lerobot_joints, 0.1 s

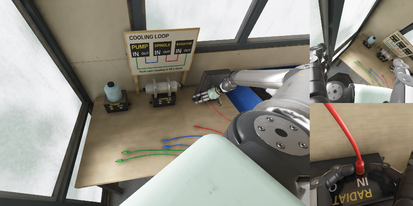R joints 85 93 -124 74 -29 15 15, 395 -728 893, 39 -1 -92, 39 91 15, 23, tips 0 -22 129, 23 98 133, 0 19 131, -23 103 129. L joints 56 144 38 115 -73 72 -100, 185 226 1621, 77 -18 -61, 8 -92 37, 126, tips 0 76 145, 23 -74 147, 0 -74 147, -23 -74 147. Torso joints 844. Base. Head -36 49. Camera 114 -48 1568, 53 -39 -75, -59 -81 0
{"right_j1.pos": 84.9, "right_j2.pos": 92.6, "right_j3.pos": -123.5, "right_j4.pos": 73.7, "right_j5.pos": -29.4, "right_j6.pos": 14.8, "right_j7.pos": 14.7, "right_grip.pos": 18, "right_thumb_x.pos": 0.0, "right_thumb_y.pos": -21.7, "right_thumb_z.pos": 128.7, "right_index_x.pos": 23.0, "right_index_y.pos": 98.0, "right_index_z.pos": 133.2, "right_middle_x.pos": 0.0, "right_middle_y.pos": 19.3, "right_middle_z.pos": 130.5, "right_ring_x.pos": -23.0, "right_ring_y.pos": 102.7, "right_ring_z.pos": 128.9, "left_j1.pos": 55.8, "left_j2.pos": 144.1, "left_j3.pos": 37.7, "left_j4.pos": 114.9, "left_j5.pos": -73.3, "left_j6.pos": 72.3, "left_j7.pos": -99.9, "left_grip.pos": 100, "left_thumb_x.pos": 0.0, "left_thumb_y.pos": 75.7, "left_thumb_z.pos": 144.9, "left_index_x.pos": 23.0, "left_index_y.pos": -74.1, "left_index_z.pos": 146.5, "left_middle_x.pos": 0.0, "left_middle_y.pos": -74.1, "left_middle_z.pos": 146.5, "left_ring_x.pos": -23.0, "left_ring_y.pos": -74.1, "left_ring_z.pos": 146.5, "t1.pos": 844.2, "forward.pos": 0.0, "left.pos": 0.0, "turn_left.pos": 0.0, "pan.pos": -36.0, "tilt.pos": 48.6}

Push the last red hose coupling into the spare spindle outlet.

{"right_j1.pos": 85.4, "right_j2.pos": 93.7, "right_j3.pos": -122.5, "right_j4.pos": 74.7, "right_j5.pos": -30.8, "right_j6.pos": 14.1, "right_j7.pos": 13.9, "right_grip.pos": 18, "right_thumb_x.pos": 0.0, "right_thumb_y.pos": -21.4, "right_thumb_z.pos": 128.8, "right_index_x.pos": 23.0, "right_index_y.pos": 100.2, "right_index_z.pos": 131.0, "right_middle_x.pos": 0.0, "right_middle_y.pos": 19.5, "right_middle_z.pos": 131.3, "right_ring_x.pos": -23.0, "right_ring_y.pos": 102.6, "right_ring_z.pos": 129.1, "left_j1.pos": 55.9, "left_j2.pos": 144.1, "left_j3.pos": 37.6, "left_j4.pos": 114.9, "left_j5.pos": -73.3, "left_j6.pos": 72.3, "left_j7.pos": -100.0, "left_grip.pos": 100, "left_thumb_x.pos": 0.0, "left_thumb_y.pos": 75.7, "left_thumb_z.pos": 144.9, "left_index_x.pos": 23.0, "left_index_y.pos": -74.1, "left_index_z.pos": 146.5, "left_middle_x.pos": 0.0, "left_middle_y.pos": -74.1, "left_middle_z.pos": 146.5, "left_ring_x.pos": -23.0, "left_ring_y.pos": -74.1, "left_ring_z.pos": 146.5, "t1.pos": 844.3, "forward.pos": 0.1, "left.pos": -0.1, "turn_left.pos": 0.0, "pan.pos": -36.0, "tilt.pos": 48.7}
